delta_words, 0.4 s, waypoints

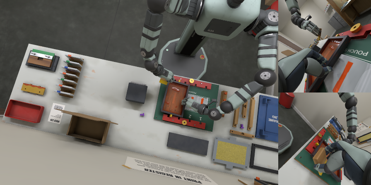R 167 985 258, 4 100 -1, 95 -4 -31, 44, tips 14 11 104, 17 67 105, 3 67 105, -11 58 101. L 299 1062 116, -29 94 17, 82 34 -46, 6, tips 13 -27 104, 16 -46 105, 2 -43 105, -11 -42 102. Base. Camera 1097, 1 99 16, 100 -1 0

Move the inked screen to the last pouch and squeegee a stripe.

R right 0 close 15t502532491i500483497m501487497r501501501 L left 12 down 4 away 5 tipaway 0 close 6t499474489i501518491m502509495r501503499
